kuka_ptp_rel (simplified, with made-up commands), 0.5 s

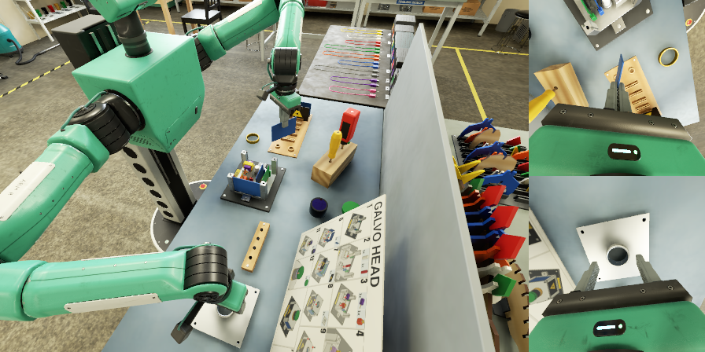R joints 102 77 -107 105 -89 84 -62, 516 -484 47, 0 1 -100, -100 0 0, 70. L joints 117 29 -106 113 -70 79 -52, 492 74 161, 1 0 -100, -76 65 0, 2. Torso joints 568. Base. Camera 669 -586 666, -24 61 -75, 94 33 -3

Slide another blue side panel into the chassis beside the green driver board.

R: PTP_REL {A1 -0.03, A2 -0.05, A3 -0.02, A4 0.07, A5 -0.05, A6 -0.03, A7 0.12}
L: PTP_REL {A1 1.60, A2 -16.53, A3 0.13, A4 -11.66, A5 5.60, A6 -2.76, A7 30.89}
L: GRIP(0.0)
